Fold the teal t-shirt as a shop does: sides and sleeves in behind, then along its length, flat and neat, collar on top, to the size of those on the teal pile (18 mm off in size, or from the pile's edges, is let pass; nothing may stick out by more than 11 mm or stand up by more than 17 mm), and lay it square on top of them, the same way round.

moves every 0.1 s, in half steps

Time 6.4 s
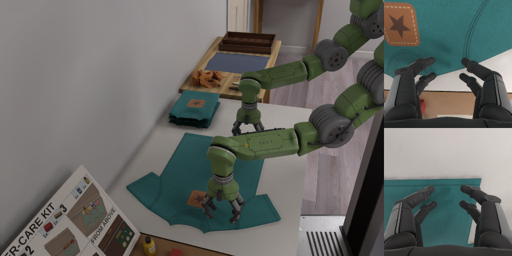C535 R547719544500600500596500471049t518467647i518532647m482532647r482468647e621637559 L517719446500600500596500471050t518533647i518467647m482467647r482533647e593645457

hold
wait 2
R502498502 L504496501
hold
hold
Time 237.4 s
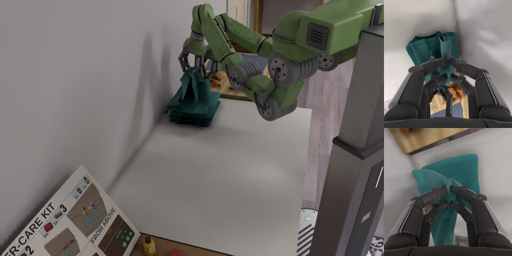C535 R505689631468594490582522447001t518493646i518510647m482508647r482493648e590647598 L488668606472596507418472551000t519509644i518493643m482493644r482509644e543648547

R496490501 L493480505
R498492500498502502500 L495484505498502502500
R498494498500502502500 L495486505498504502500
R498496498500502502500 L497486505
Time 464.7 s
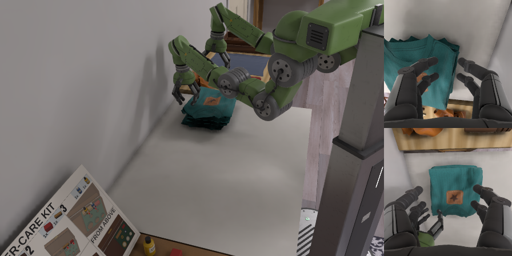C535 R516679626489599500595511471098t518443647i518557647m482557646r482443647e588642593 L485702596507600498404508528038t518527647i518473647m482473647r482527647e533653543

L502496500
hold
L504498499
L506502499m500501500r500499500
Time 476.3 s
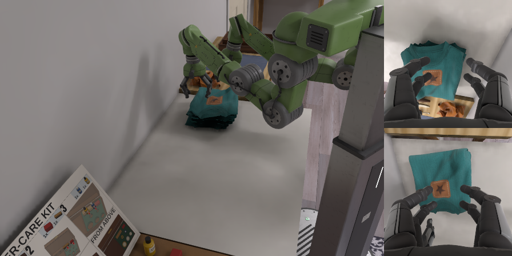C535 R530686612480598503596520481052t518464647i518532647m482532646r482468647e605660581 L497689588507600498401507516070t518543647i518457647m482458647r482543646e543647535

R527524466503494504500t500502500i500498500m500498500r500502500
R526524470501496506500t500505500
R524526472501500506500
R522528470501500506500
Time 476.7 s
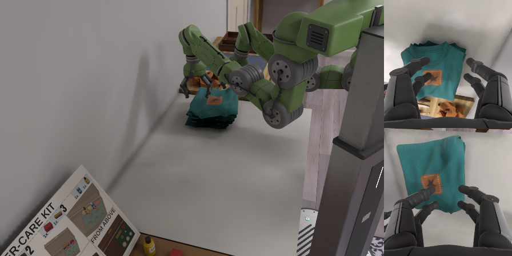C535 R535691605475597505595525484044t518469646i518529647m482528646r482471647e612669576 L497689588507600498401507516070t518543647i518457647m482458647r482543646e543647535

R520528473501500506500
R516528475501500504500
R515528479501500504500
R513528482501500504500
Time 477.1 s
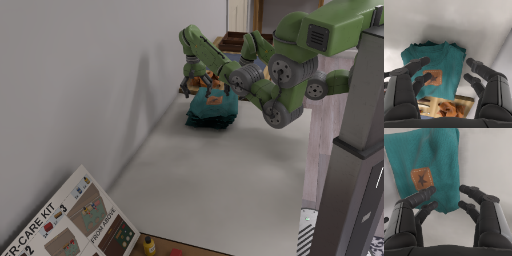C535 R539698599472596506594529484044t518470646i518530647m482529646r482470647e619676572 L497689588507600498401507516070t518543647i518457647m482458647r482543646e543647535

R511524482501500504500
R508520485499500504500
R506516489
R505510493500500502500
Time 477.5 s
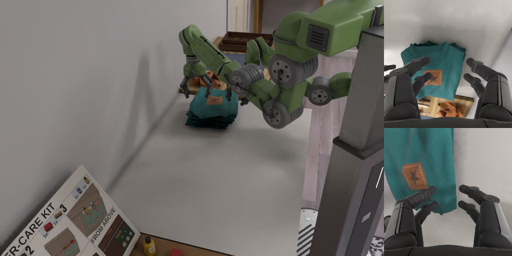C535 R540703596469595505594531484044t518470646i518530647m482529646r482470647e622681570 L497689588507600498401507516070t518543647i518457647m482458647r482543646e543647535

hold
hold
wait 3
R502500502
hold
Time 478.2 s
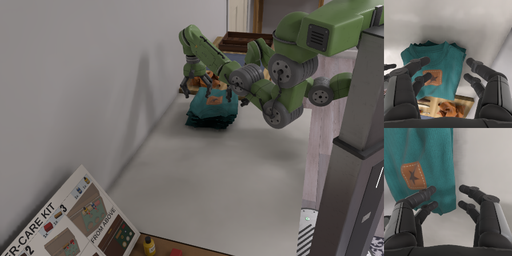C535 R540703596469595506593532484044t518470646i518530647m482529646r482470647e623681569 L497689588507600498401507516070t518543647i518457647m482458647r482543646e543647535

hold
hold
R499500494500500498500i500501500m500501500r500499500
R497502490499500496500
R496504488499500496500
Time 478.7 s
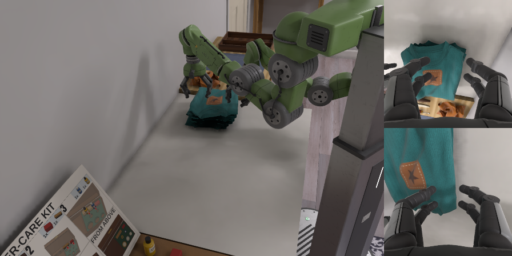C535 R539703595470595505594530484044t518470646i518530647m482530646r482470647e622681569 L497689588507600498401507516070t518543647i518457647m482458647r482543646e543647535

R496504486499500496500
R496506486499500494500
R496506486499500494500
R496508488499500494500
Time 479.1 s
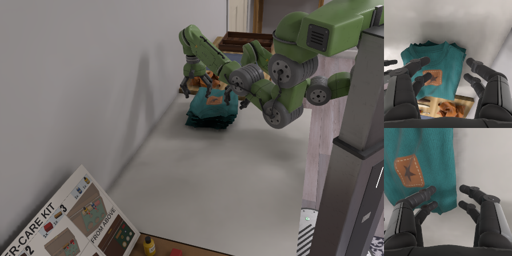C535 R538705593474596505595526484044t518470646i518530647m482530646r482470647e620680569 L497689588507600498401507516070t518543647i518457647m482458647r482543646e543647535

R497510490
R499510494499500496500
R499510496
R500508498498500498500
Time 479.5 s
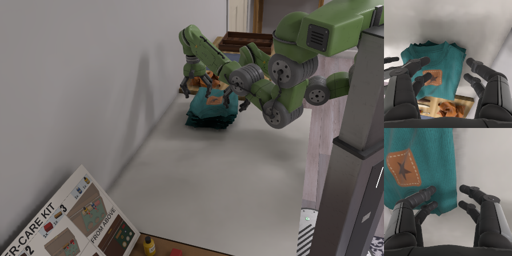C535 R537708591477597504596523483044t518470646i518530647m482530646r482470647e618679568 L497689588507600498401507516070t518543647i518457647m482458647r482543646e543647535

R500508498498500498500
R502508498500500498500
R502508498
hold
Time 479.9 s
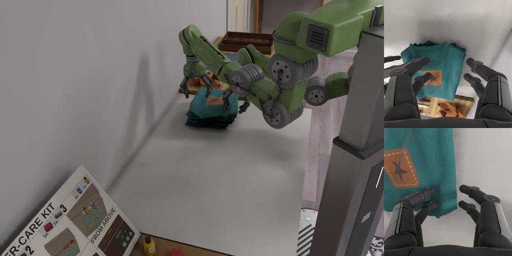C535 R537710591479598504596521483044t518470646i518530647m482530646r482470647e618680569 L497689588507600498401507516070t518543647i518457647m482458647r482543646e543647535

hold
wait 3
R500500500t500501500i500498500m500499500r500502500
R500500502t500506499i500491498m500492499r500509498
R500498502500500502500t500512497i500482495m500483496r500518495
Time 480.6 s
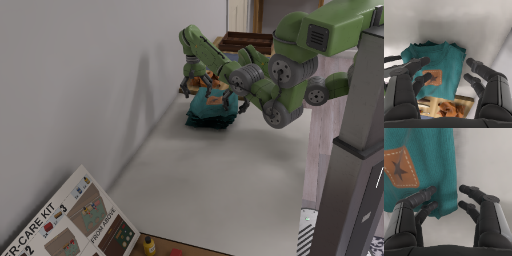C535 R537710591479598504596522483041t518471646i518528647m482529646r482472647e618680569 L497689588507600498401507516070t518543647i518457647m482458647r482543646e543647535

R498498500501500504500t500517495i500476492m500476492r500524492
R498500500501500504500t500515496i500479493m500479493r500521493
R498500500501500504500t500511497i500486496m500486496r500514496
R498500500501500506500t500504500i500496501m500495500r500505500e506498499
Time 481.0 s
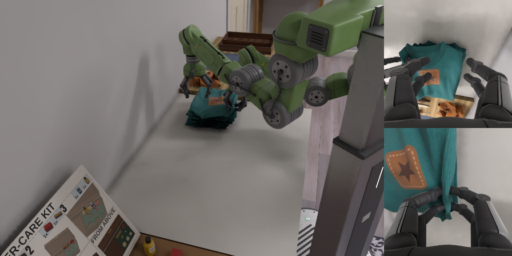C535 R536710591476597504596524483004t518487642i518507640m482509641r482490641e618681569 L497689588507600498401507516070t518543647i518457647m482458647r482543646e543647535

R498500500501500506500t500502501i500500502m500497501r500503501
R500500500501500506500t500500501i500503502m500500501r500500501
R500500500501500506500t500495503i500510505m500508504r500492504
R498500500501500506500t500494503i500512505m500510504r500491504
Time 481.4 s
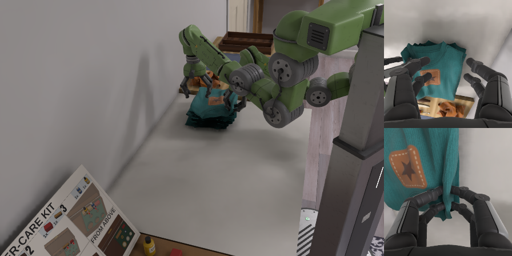C535 R535710591472596505594528484008t518486644i518510644m482511643r482489644e620681568 L497689588507600498401507516070t518543647i518457647m482458647r482543646e543646535

R496500501501500508500t500497503i500507504m500506504r500494503
R498502498501500508500t500502500i500497499m500498500r500504499
R498502498501500508500t500510496i500486495m500486495r500515494
R496504501502500510500t500516493i500477490m500478490r500523490
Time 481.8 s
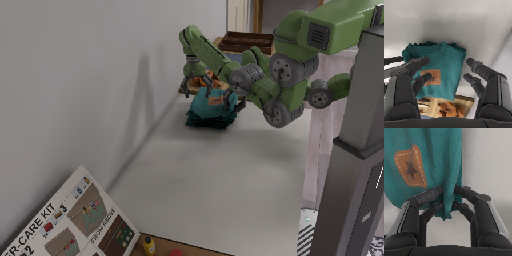C535 R534710592467594505593534484010t518486646i518513645m482513645r482488645e622683568 L497689588507600498401507516070t518543647i518457647m482458647r482543646e543647535

R496502501502500510500i500479491m500480491r500520491
R500500500503500510500m500482492r500518492
R500498500503500510500t501511495
R500498498502500510500
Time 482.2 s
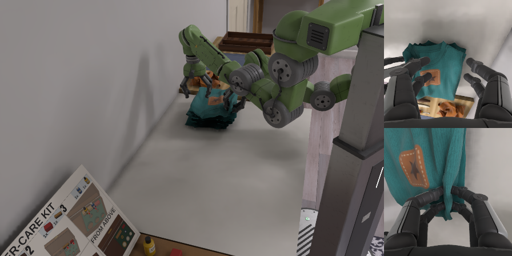C535 R533710592460591507590541485002t518489644i518508644m482510644r482490644e625685567 L497689588507600498401507516070t518543647i518457647m482458647r482543646e543646535

R500500500501500508500
R500500500501500508500
R500500500501500508500r500519491
R500498500501500506500m500482492
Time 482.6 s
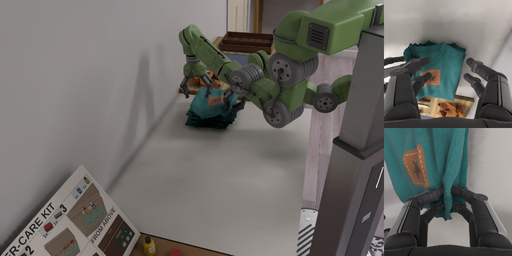C535 R532710592455589508587546485002t518489644i518508644m482509644r482490645e627687566 L497689588507600498401507516070t518543647i518457647m482458647r482543646e543646535

hold
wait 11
R502498500
R504496499
R506494499
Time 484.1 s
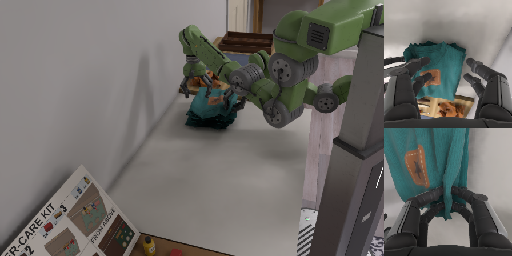C535 R532710592454588508587547485002t518489644i518507644m482509645r482490645e628687566 L497689588507600498401507516070t518543647i518457647m482458647r482543646e543646535

R506494499
R508496501
R510496500
R510496500
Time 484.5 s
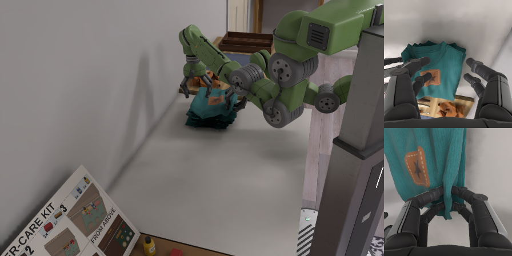C535 R534709592454588508587547485002t518489644i518507644m482509645r482490645e629687566 L497689588507600498401507516070t518543647i518457647m482458647r482543646e543646535

R510498500
R512500500
R510498500
R506498499
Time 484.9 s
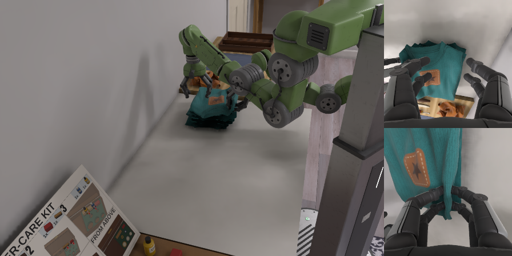C535 R535709592454588508587547485002t518489644i518507644m482509645r482490645e630688566 L497689588507600498401507516070t518543647i518457647m482458647r482543646e543646535

hold
hold
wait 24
R498498500
R492496501
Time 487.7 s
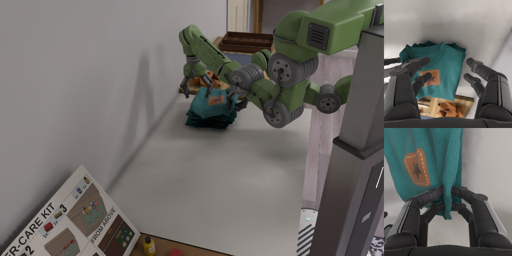C535 R535709592454588508587547485002t518489644i518507644m482509645r482490645e630688566 L497689588507600498401507516070t518543647i518457647m482458647r482543646e543646535

R486496500
R484496500
R484496500
R484498498
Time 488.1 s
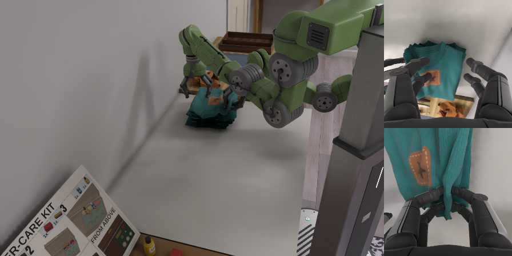C535 R531708593454588508587547485002t519489644i518507644m482509645r482490645e626687567 L497689588507600498401507516070t518543647i518457647m482458647r482543646e543646535

R484500498500500498500
R484500500499500496500
R484500500499500496500
R486502500499500496500
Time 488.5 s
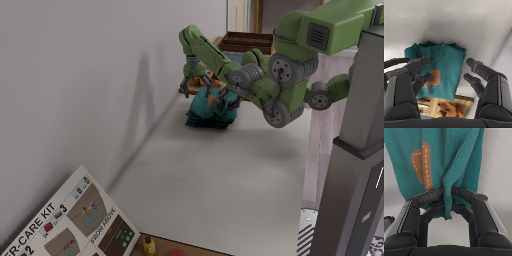C535 R527709593456590507588544485002t519489644i518507644m482509645r482490645e622685568 L497689588507600498401507516070t518543647i518457647m482458647r482543646e543646535

R490504502499500496500
R492504501499500494500
R496500501498500486500i500483492
R500498500497500478500
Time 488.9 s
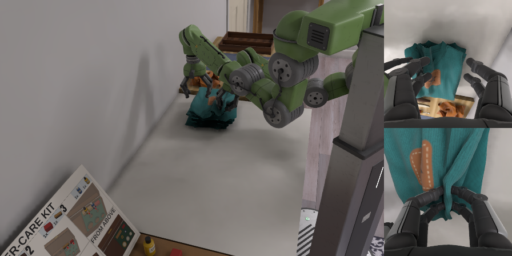C535 R525709593464593506592536485002t519489644i518507644m482509645r482490645e617682569 L497689588507600498401507516070t518543647i518457647m482458647r482543646e543646535

R502498500496500476500
R502496498494500477500t500511496i500484493m500483492r500518492
R504498497495500481500t500510497i500486494m500485493r500516493
R506498499498500484500t500509497i500487494r500515493
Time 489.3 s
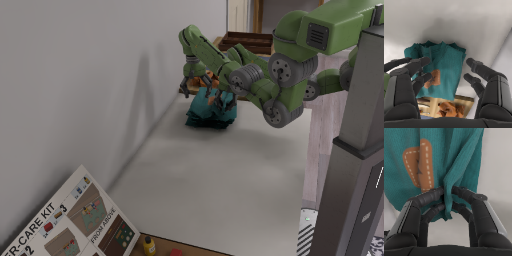C535 R526709593480598503597520484002t518490645i518508645m482510645r482491645e609675571 L497689588507600498401507516070t518543647i518457647m482458647r482543646e543647535

R508498499498500486500t500505498i500491496m500490496r500510496
R506498499498500490500t500499500i500501499m500499499r500501499
R506498499499500492500t500492501i500509501m500508501r500492501
R508498499499500494500t500494502i500508502m500506502r500493502
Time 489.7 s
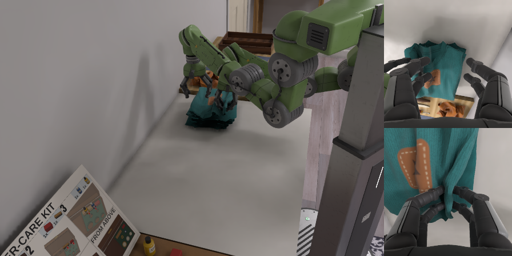C535 R527709593487599502598513483010t518486646i518512645m482513645r482487645e606672571 L497689588507600498401507516070t518543647i518457647m482458647r482543646e543646535

R510500498499500496500t500489502i500513502m500512502r500488502
R510500498500500498500t500493501i500506501m500505501r500494501
R508500499500500498500t500489500i500508500m500508500r500492500
R508498499500500498500t500494500i500502500m500501499r500498500
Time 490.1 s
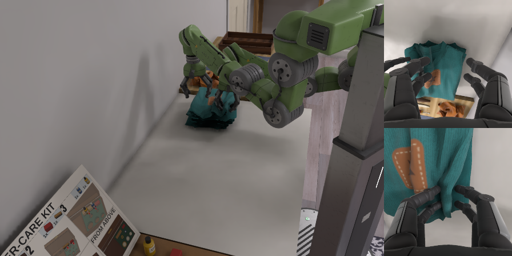C535 R529709592489599502598511483029t518477646i518522647m482522647r482478646e606671571 L497689588507600498401507516070t518543647i518457647m482458647r482543646e543646535

R508498499t500489500i500506500m500506500r500494500
R508500499t500493500i500503500m500504500r500496500
R508500499501500504500t500491500i500506500m500507500r500494500
R508502499501500506500t500493500
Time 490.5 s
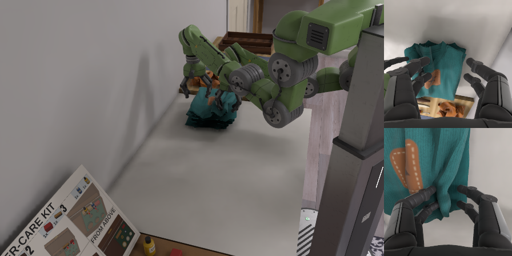C535 R530709592488599502598512483042t518468646i518527647m482527647r482473647e607672571 L497689588507600498401507516070t518543647i518457647m482458647r482543646e543646535

R508502499501500506500t500493500i500505500m500505500r500495500
R508500499501500506500t500493500i500505500m500505500r500495500
R508502499501500506500
R506502497501500506500t501497500i500503500
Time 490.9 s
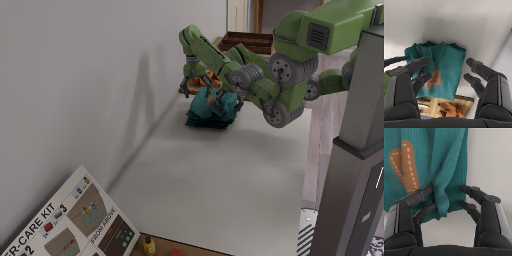C535 R531710592483599503597517483053t518462646i518531647m482532647r482468647e611675570 L497689588507600498401507516070t518543647i518457647m482458647r482543646e543646535

R504502497501500504500i500497499m500497499r500503499
Rt500508500i500488498m500488498r500513498
R502500500t499515498i500479495m500479495r500521495
Rt499518497i500477493m500477493r500523493
